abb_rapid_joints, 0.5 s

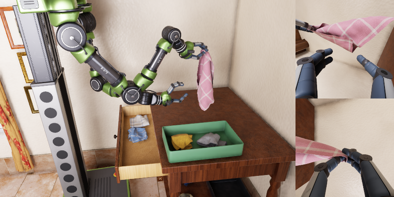R joints -8 31 115 7 -106 -6, 724 -91 1238, 93 31 -19, 18 6 98, 0, tips 0 -6 146, 12 2 147, -12 5 147. L joints -40 5 84 -66 -44 73, 628 -39 999, 92 2 39, 39 2 -92, 60, tips 0 39 146, 12 -38 147, -12 -38 147. Torso joints 650. Base. Camera 256 -1214 1542, 12 89 -43, 99 -16 -5
T_ROB_R: MoveAbsJ [-8.2,30.8,114.8,6.7,-106.5,-6.4], vmax, fine, tool0;
T_ROB_R: g_MoveTo 0.0;
T_ROB_R: Set_thumb [0.0,-5.6,146.0];
T_ROB_R: Set_index [11.5,2.0,147.1];
T_ROB_R: Set_middle [-11.5,5.2,147.2];
T_ROB_L: MoveAbsJ [-40.3,4.6,84.5,-66.2,-44.1,72.6], vmax, fine, tool0;
T_ROB_L: g_MoveTo 60.0;
T_ROB_L: Set_thumb [0.0,39.4,145.7];
T_ROB_L: Set_index [11.5,-38.0,147.0];
T_ROB_L: Set_middle [-11.5,-37.5,146.7];
Set_torso [650.3];
Set_base [0.0,0.0,0.0];

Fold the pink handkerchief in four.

T_ROB_R: MoveAbsJ [-10.3,30.1,116.1,3.9,-107.0,-3.7], vmax, fine, tool0;
T_ROB_R: Set_thumb [0.0,11.5,137.0];
T_ROB_R: Set_index [11.5,-11.1,140.9];
T_ROB_R: Set_middle [-11.5,-8.7,140.2];
T_ROB_L: MoveAbsJ [-42.3,9.2,74.6,-82.2,-49.9,89.7], vmax, fine, tool0;
T_ROB_L: g_MoveTo 60.5;
T_ROB_L: Set_thumb [0.0,39.6,145.8];
T_ROB_L: Set_index [11.5,-38.4,147.0];
Set_base [-0.1,-0.1,0.0];
